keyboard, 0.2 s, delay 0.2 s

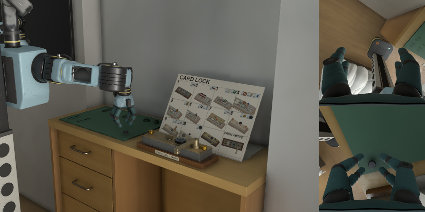R -158 552 1673, -5 100 8, 84 0 55, 33, tips 19 -25 131, 19 25 131, -19 25 131, -19 -25 131. L -702 356 1999, 0 100 0, 98 0 -21, 112, tips 19 66 131, 19 -66 131, -19 -66 131, -19 66 131. Base. Camera 613, 0 27 96, 100 0 0

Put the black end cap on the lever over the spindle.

R> d1 f8
